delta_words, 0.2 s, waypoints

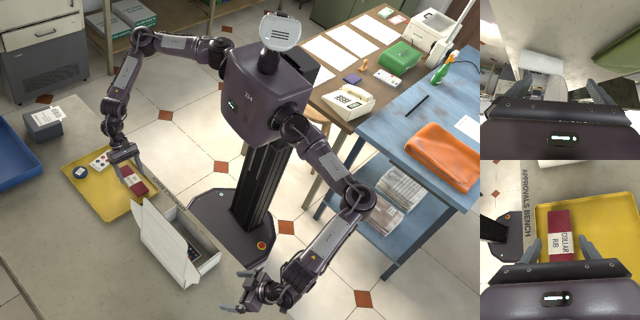R -188 1327 1016, 41 79 -46, -75 0 -66, 74. L 198 1216 533, -63 72 30, -44 0 -90, 110. Base. Camera 1364, 14 74 65, 98 -18 0

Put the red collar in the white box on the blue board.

R right 2 down 14 near 2 tipaway 0 L right 0 B500500500
